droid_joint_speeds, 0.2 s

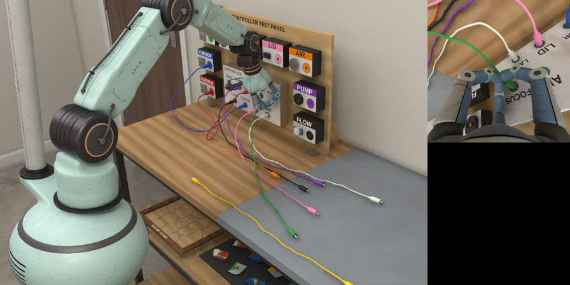R joints -11 41 78 -8 37 -5, 650 109 136, 31 -1 -95, 89 36 29, 0, tips 0 0 131, 9 5 131, -8 6 131. Torso joints 290. Base. Camera -429 -1063 828, 53 72 -45, 79 -62 -7

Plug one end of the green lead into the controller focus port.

[-0.02, -0.11, 0.27, -0.25, -0.46, 0.44, 0.89, 0.000, 0.005, -0.005, -0.005, 0.000, -0.005, 0.000, -0.005, -0.005, 0.000, 0.000, 0.000, 0.00]
